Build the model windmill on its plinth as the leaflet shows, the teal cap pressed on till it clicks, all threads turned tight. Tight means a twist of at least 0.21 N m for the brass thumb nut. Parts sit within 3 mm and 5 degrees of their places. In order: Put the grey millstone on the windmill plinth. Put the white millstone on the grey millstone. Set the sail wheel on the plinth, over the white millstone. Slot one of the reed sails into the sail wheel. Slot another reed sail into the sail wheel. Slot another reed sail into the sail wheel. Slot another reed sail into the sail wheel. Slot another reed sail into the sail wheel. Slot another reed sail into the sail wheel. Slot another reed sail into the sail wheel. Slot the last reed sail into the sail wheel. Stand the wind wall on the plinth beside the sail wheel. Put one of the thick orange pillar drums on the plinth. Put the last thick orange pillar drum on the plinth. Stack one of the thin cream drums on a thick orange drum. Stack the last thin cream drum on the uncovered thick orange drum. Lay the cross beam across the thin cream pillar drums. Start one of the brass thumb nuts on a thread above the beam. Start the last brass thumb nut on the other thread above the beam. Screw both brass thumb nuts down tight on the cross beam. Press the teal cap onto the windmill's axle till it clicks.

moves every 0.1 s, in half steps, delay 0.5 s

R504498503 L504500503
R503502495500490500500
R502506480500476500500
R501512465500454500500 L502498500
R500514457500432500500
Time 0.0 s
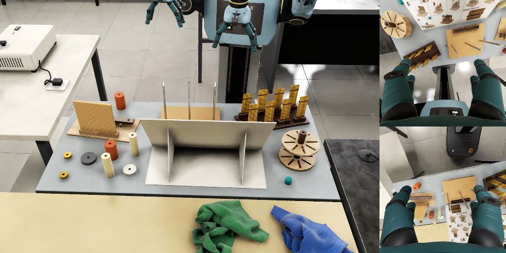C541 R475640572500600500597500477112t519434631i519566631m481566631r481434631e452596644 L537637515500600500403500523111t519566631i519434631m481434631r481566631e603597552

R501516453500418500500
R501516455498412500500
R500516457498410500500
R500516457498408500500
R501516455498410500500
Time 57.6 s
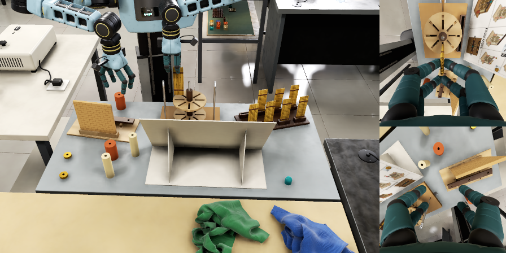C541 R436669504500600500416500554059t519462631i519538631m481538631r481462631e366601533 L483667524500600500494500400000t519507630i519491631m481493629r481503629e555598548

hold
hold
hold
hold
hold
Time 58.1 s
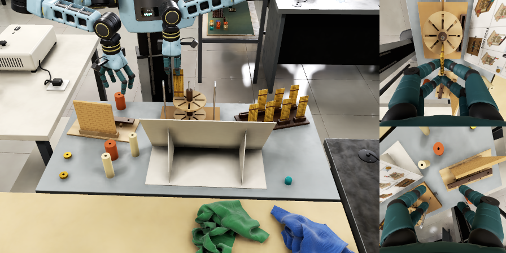C541 R436669503500600500416500554059t519462631i519538631m481538631r481462631e366601533 L483669524500600500494500400000t519507630i519491631m481493629r481503629e555599548

L504500503
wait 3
L502506500502502500500
L502512500504504499500
L502516500
L502516502
L502518502
L502522502e496504497
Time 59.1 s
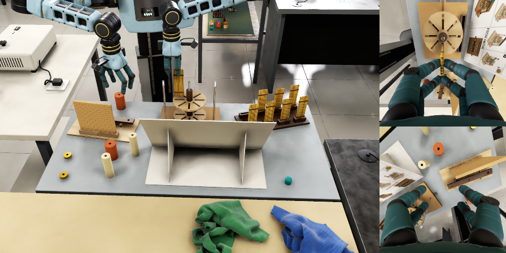C541 R436669503500600500416500554059t519462631i519538631m481538631r481462631e366601533 L484669524500600500494500400000t519507630i519491631m481493629r481503629e555599548

L502530502
L502538502
L502556502
L502572502
L502572502
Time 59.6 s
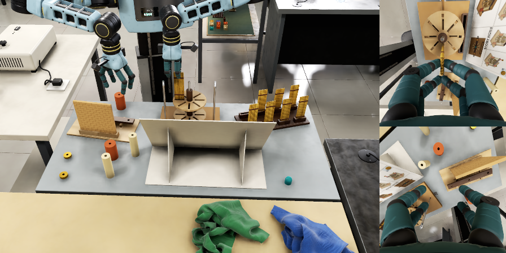C541 R436669503500600500416500554059t519462631i519538631m481538631r481462631e366601533 L484673524501600502493502400000t519507630i519491631m481493629r481503629e554601547

L501560504
L501544504
L501530504i500533477
L502518502
L502508502
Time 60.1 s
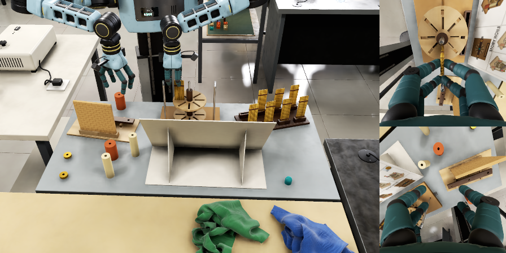C541 R436669503500600500416500554059t519462631i519538631m481538631r481462631e366601533 L484682524501600502493502400000t519507630i519491631m481493629r481503629e553604545

hold
hold
hold
L502498502t500489495i500518491m500515492r500486492
L502496502t500501500i500501500m500499500r500499500
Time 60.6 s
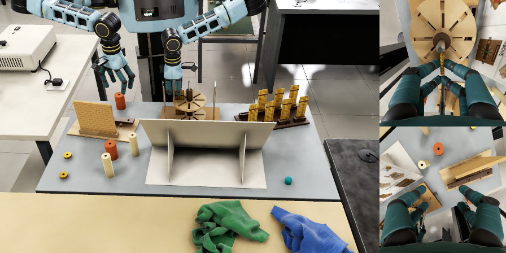C541 R436669503500600500416500554059t519462631i519538631m481538631r481462631e366601533 L484692524501600502493502400000t519507630i519491631m481493629r481503629e552609544

L502494502t500502500i500498500m500498500r500502500
L502488502t500504500i500496500m500496500r500504500
L502474502t500510500i500490499m500490500r500513500
L506454501t500511500i500490499m500492501r500513501
L520432500t500508500i500493500m500493501r500511501
L544418496i500497500r500507501
L577418491
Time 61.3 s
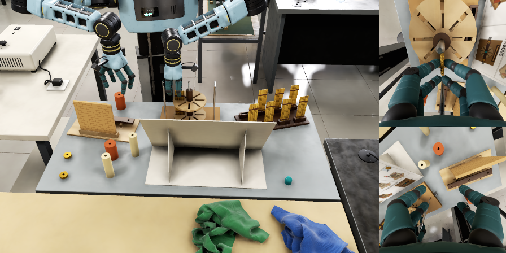C541 R436669503500600500416500554059t519462631i519538631m481538631r481462631e366601533 L484692524501600502493502400004t519509631i519489631m481490630r481505630e552609544

L607426487500498500500
L629444485500492500500m500499500e593482574
L642462484500484500500e588492579
L648482483500474500500
L651496481498466498500
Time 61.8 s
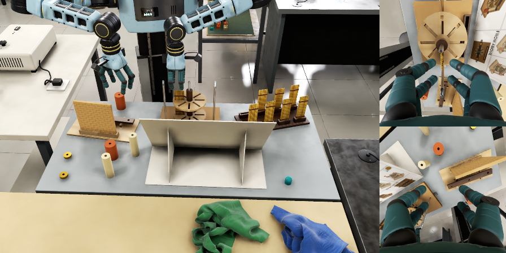C541 R436669503501600500416500554059t519462631i519538631m481538631r481462631e366601533 L490678523500600502493502400024t519520631i519480631m481481631r481519631e559603549

L648514483498464498500
L646528482498468498500
L640548483498476498500
L631566486e530532545
L611584487
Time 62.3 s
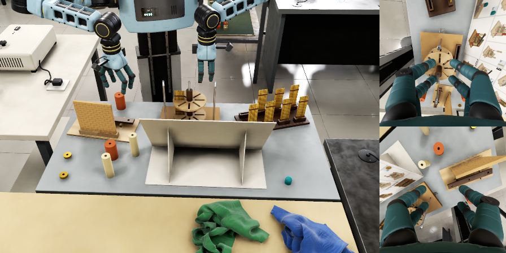C541 R436669504501600500416500554059t519462631i519538631m481538631r481462631e366601533 L519670519499600501506501400024t519520631i519480631m481480631r481520631e579602566

L587594491
L558586495
L533568498
L514544501
L505526503
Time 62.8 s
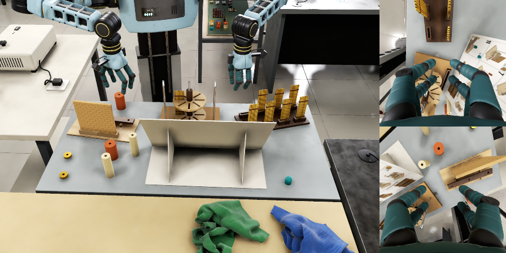C541 R436669504500600500416500554059t519462631i519538631m481538631r481462631e366601533 L548681515499600500522500402024t519520631i519480631m481480631r481520631e588609579

L502512502
hold
hold
hold
hold
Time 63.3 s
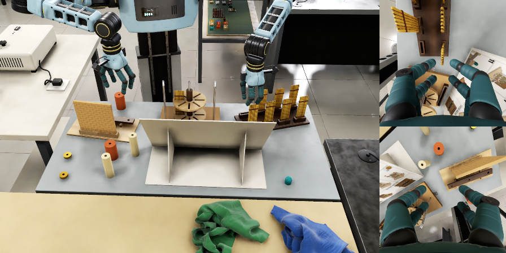C541 R436669503500600500416500554059t519462631i519538631m481538631r481462631e366601533 L556694514499600500522500402024t519520631i519480631m481480631r481520631e588613579

hold
L498498502
L496498501
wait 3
L497516504t500496500i500505500m500504500r500495500
L497532504500498500500
L497542504m500504500r500495500
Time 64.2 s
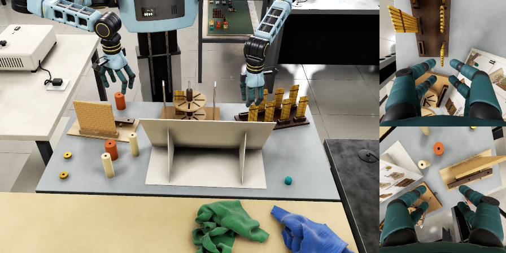C541 R436669504500600500416500554059t519462631i519538631m481538631r481462631e366601533 L556695514500600500522500402024t519520631i519480631m481480631r481520631e588614578

L498538502t500496500i500505500m500504500r500495500
L500524502i500504500m500504500r500495500
Lt500496500i500504500m500504500r500495500
L500502502t500496500i500505500m500504500r500495500
Lt500496500m500504500r500495500
Lt500496500i500505500m500504500r500495500
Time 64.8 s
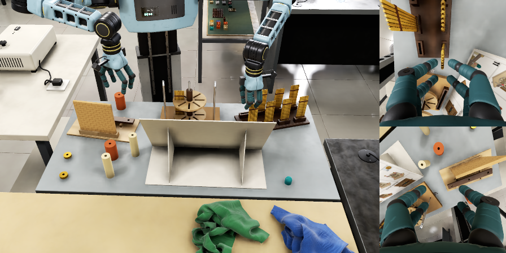C541 R436669504500600500416500554059t519462631i519538631m481538631r481462631e366601533 L555699514500600500522500403017t519517631i519484631m481484631r481516631e588615577

Lt500496500i500505500m500504500r500495500
Lt500501500i500499500m500504500r500497500
Li500499499m500504500
Lt500495499i500508497m500506498r500493497
Lt500486494i500522490m500518490r500480489
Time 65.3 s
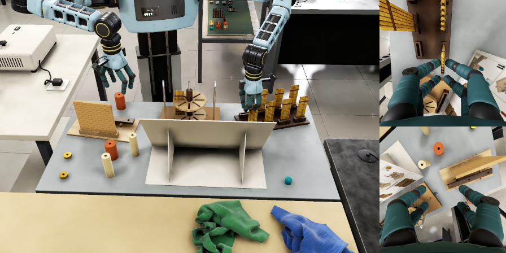C541 R436669504500600500416500554059t519462631i519538631m481538631r481462631e366601533 L555703514500600500523500403005t519511631i519490631m481489631r481509631e588616576

Lt500479489i500531481m500528481r500470480
Lt500478487i500533478m500531478r500468477
hold
hold
L500478502
L496454501
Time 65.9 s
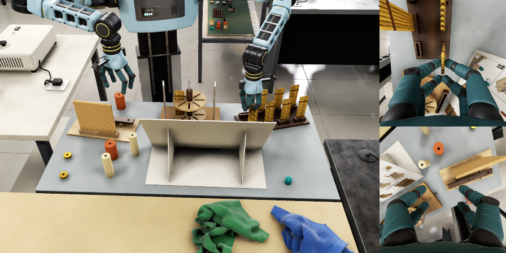C541 R436669504500600500416500554059t519462631i519538631m481538631r481462631e366601533 L555703514500600500523500403000t519509631i519492631m481493631r481504631e588616576

L484424501e499468504
L464408497e493464493
L430402492e483462474
L400406488502496500500e469460453
L378416486502476500500
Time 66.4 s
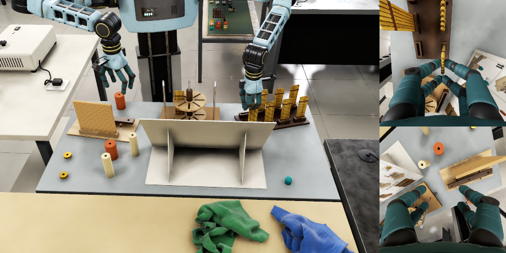C541 R436669503500600500416500554059t519462631i519538631m481538631r481462631e366601533 L555701514500600500523500403000t519508630i519493631m481494630r481504631e588616577

L366426487502456500500
L359436490500436500500
L356444496500430500500
L353452501500442502500
L352458507500460502500e410466431
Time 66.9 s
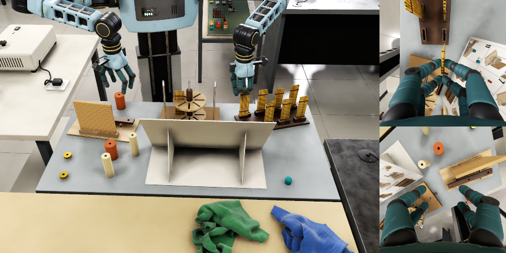C541 R436669504500600500416500554059t519462631i519538631m481538631r481462631e366601533 L540680512500600500527500404000t519508630i519492631m481494630r481504631e584607572

L354464514
L363468520
L392478521
L423488519t500480489i500533477
L459502512
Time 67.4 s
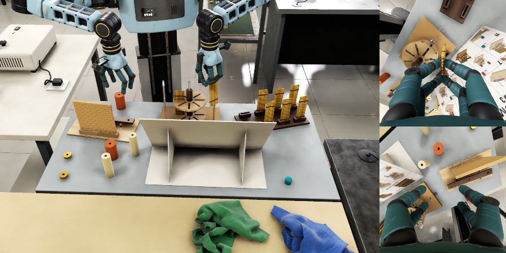C541 R436669503500600500416500554059t519462631i519538631m481538631r481462631e366601533 L509668510501600500564499423000t519508630i519492631m481494630r481504631e568599556

L484512507
L497516504
L502516502
L502512502
L502510502
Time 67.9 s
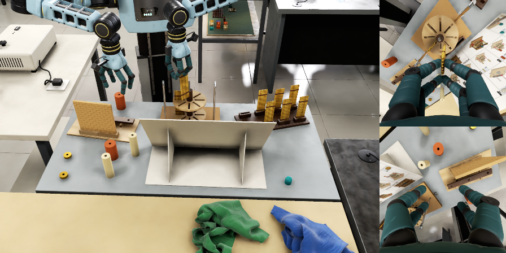C541 R436669503500600500416500554059t519462631i519538631m481538631r481462631e366601533 L488664513501600500567499425000t519508630i519493631m481494630r481504631e555596549

L502508502
L502506502
L502506502
hold
hold
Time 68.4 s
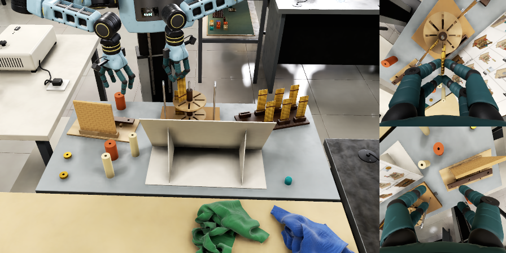C541 R436669503500600500416500554059t519462631i519538631m481538631r481462631e366601533 L487667513500600500567500425000t519508630i519493631m481494630r481504631e554597548

hold
hold
hold
hold
L503500505
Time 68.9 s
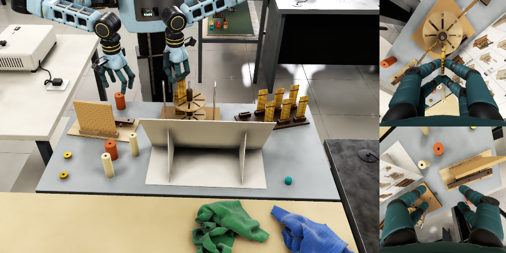C541 R436669503500600500416500554059t519462631i519538631m481538631r481462631e366601533 L487669513500600500567500425000t519508630i519493631m481494630r481504631e554598547

hold
hold
hold
L502498502
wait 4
L502504502505500505500
L502508500510500510500
L502510500
L502510500
L501510504
L501510504
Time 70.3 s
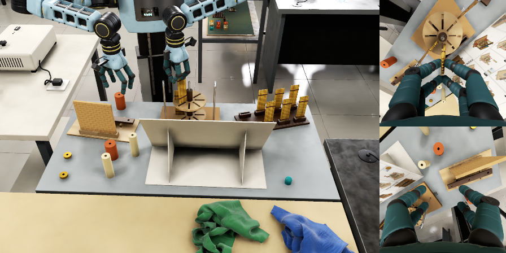C541 R436669503500600500416500554059t519462631i519538631m481538631r481462631e366601533 L487669514500600500567500425000t519508630i519493631m481494630r481504631e554598548

L501514504
L502520502
L502530502
L502538502
L500556502
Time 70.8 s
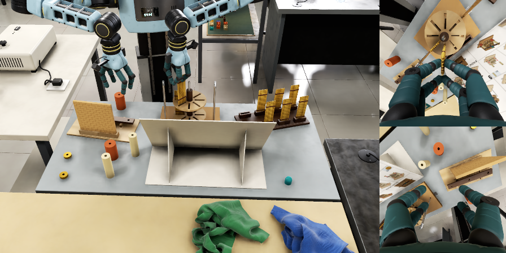C541 R436669503500600500416500554059t519462631i519538631m481538631r481462631e366601533 L487671514496600505566506426000t519508630i519493631m481494630r481504631e555600547

L502570502
L502572502
L502562502i500534476
L502546502
L501532504
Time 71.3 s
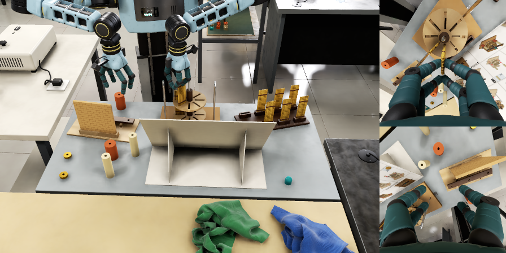C541 R436669503500600500416500554059t519462631i519538631m481538631r481462631e366601533 L487676514496600505566506426000t519508630i519493631m481494630r481504631e555603547

hold
hold
hold
hold
Lt500490495i500519490m500516491r500483490
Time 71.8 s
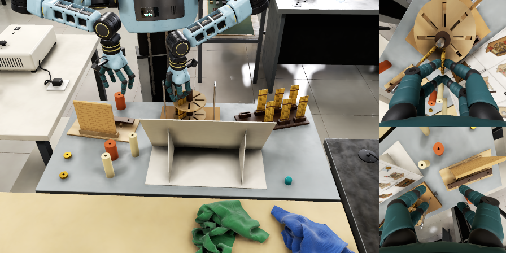C541 R436669503500600500416500554059t519462631i519538631m481538631r481462631e366601533 L487690513496600505566506426000t519508630i519493631m481494630r481504631e553609544

Lt500499500i500499500m500499500r500499500
L502494502t500502500i500498500m500498500r500502500
L502488502t500504500i500496500m500497500r500504500
L502470502t500509500i500492500m500492500r500512500
L504450503t500510500i500491500m500492500r500512500
L521424508t500505500i500494500m500493500e523460519
L544408515e544452533
L581410524e575454556
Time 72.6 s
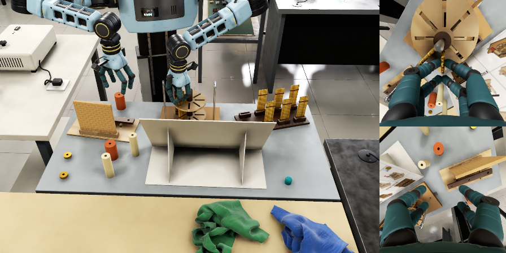C541 R436669503500600500416500554059t519462631i519538631m481538631r481462631e366601533 L487692514496600504566506426004t519510631i519490631m481491631r481506631e553610544

L614426533502502500500
L636454542500514498500
L648478544498530498500
L652504547497548495500
L652520547497560493500
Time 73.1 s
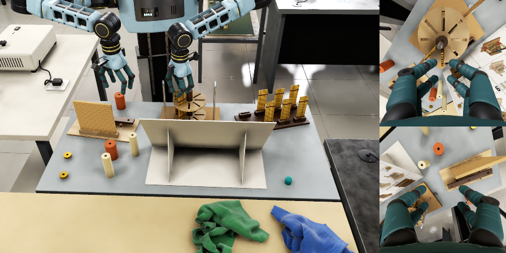C541 R436669503501600500416500554059t519462631i519538631m481538631r481462631e366601533 L490680514496600504567506426020t519519631i519482631m481483631r481517631e557604547

L650536546495562493500
L646548547495556495500e562542620
L644560547497538495500
L638568546
L630574542501508496500
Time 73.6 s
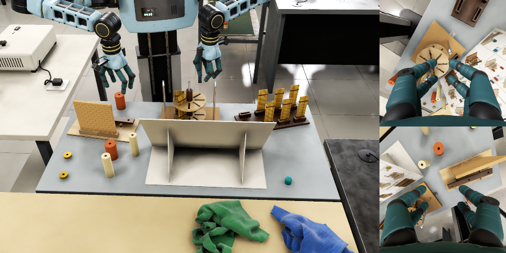C541 R436669504501600500416500554059t519462631i519538631m481538631r481462631e366601533 L521671523497600502551504414020t519518631i519482631m481482631r481518631e583603572

L618574540
L595564533
L568550526
L538534516
L517520507
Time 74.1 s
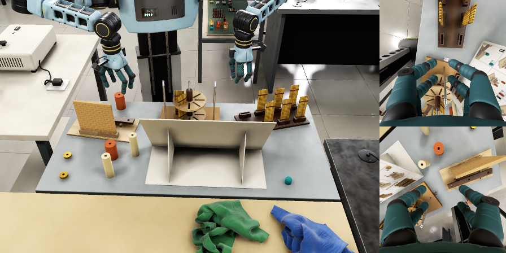C541 R436669504501600500416500554059t519462631i519538631m481538631r481462631e366602534 L549681531499600500523500403020t519518631i519482631m481482631r481518631e593612593

hold
L500502502
hold
hold
hold
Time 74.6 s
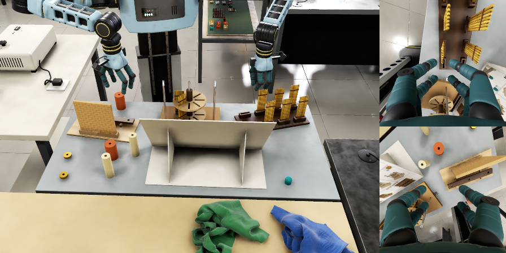C541 R436669504500600500416500554059t519462631i519538631m481538631r481462631e366602533 L568694537499600500522500402020t519518631i519482631m481482631r481518631e595619606

hold
L496500501
hold
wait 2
L498514500t500496501i500506500m500504501r500495500
L496530499500498500500
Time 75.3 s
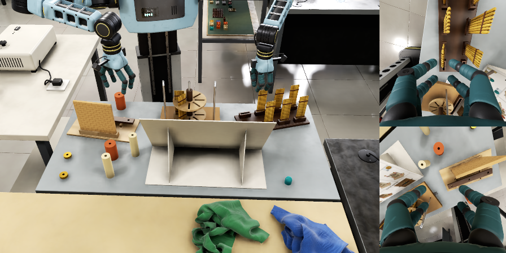C541 R436669504500600500416500554059t519462631i519538631m481538631r481462631e366602533 L569695537500600500522500402020t519518631i519482631m481482631r481518631e595619606

L496540499t500496500m500505500r500495500
L496538501t500494500i500506500m500506500r500495500
L498526502i500506500m500506500r500495500
Lt500495500i500506500m500506500r500495500
Lt500494500i500506500m500506500r500494500
Lt500500499i500500499r500495500
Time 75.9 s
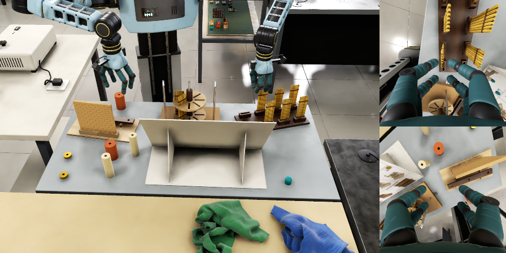C541 R436669504500600500416500554059t519462631i519538631m481538631r481462631e366602533 L568697537500600500522500403014t519516631i519485631m481485632r481515631e595619605

Lt500491496i500514493m500512494r500488494
Lt500484491i500527484m500523485r500477486
Lt500478487i500534476m500531476r500470477
Li500533477m500530478r500471479
Lt500479488i500533477r500471479
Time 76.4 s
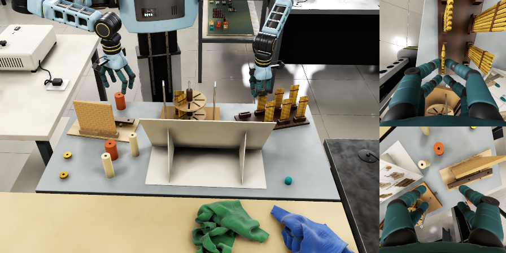C541 R436669504500600500416500554059t519462631i519538631m481538631r481462631e366602533 L568703537500600500523500403002t519510632i519491632m481493632r481508631e594619603

hold
hold
L500478502
L498454502
L485428501
L469412502
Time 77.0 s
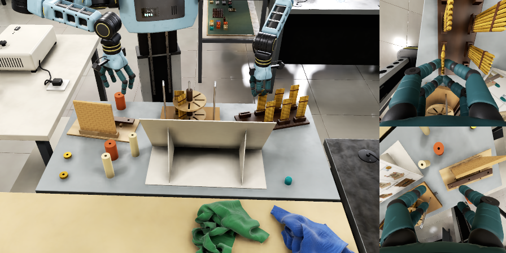C541 R436669504500600500416500554059t519462631i519538631m481538631r481462631e366602533 L568703537500600500523500403000t519508630i519492631m481495630r481505630e594619603

L434408501
L404412501500504500500
L378426500500520500500
L363438501502538500500
L357448500502554500500e476452395
L353454499502566502500e466448387
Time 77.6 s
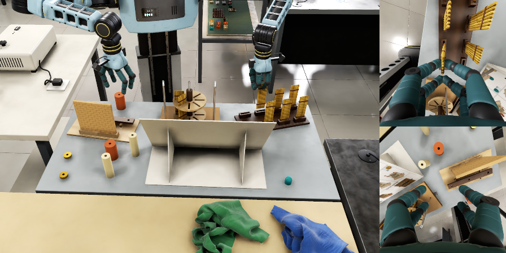C541 R436669504500600500416500554059t519462631i519538631m481538631r481462631e366602533 L565690537500600500523500403000t519508630i519492631m481495630r481505630e595618605

L353458499502576502500
L351462501502580502500
L349464498500582502500
L349466498500578502500
L356468496501570504500e399470394
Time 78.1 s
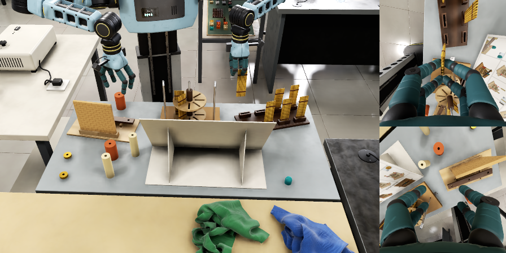C541 R436669503500600500416500554059t519462631i519538631m481538631r481462631e366601533 L538676536501600500500500400000t519508630i519492631m481495630r481505630e591610587

L366470498501560504500e399470413
L392476499501544504500e417478436
L422484501500528502500e438492455
L457498502500514502500e466502475
L481510502i500534476
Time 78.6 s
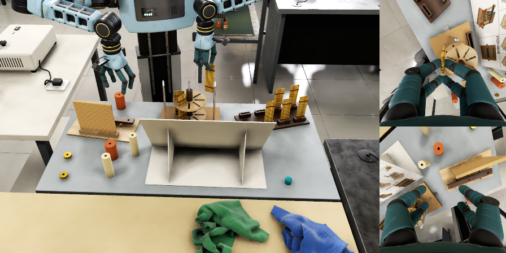C541 R436669503500600500416500554059t519462631i519538631m481538631r481462631e366601533 L507668535502600500446501416000t519508630i519492631m481495630r481505630e574601561

L496518501
L502516502
L502514502
L502510502
L500508502
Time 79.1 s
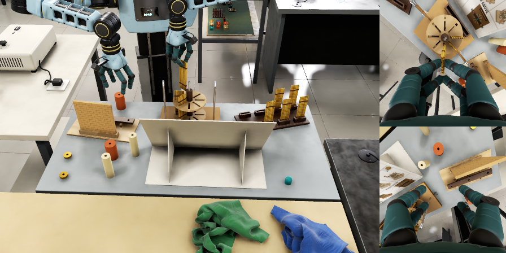C541 R436669503500600500416500554059t519462631i519538631m481538631r481462631e366601533 L488664534501600500426501433000t519508630i519492631m481495630r481505630e561598552

L502506502
L502506502
hold
hold
hold
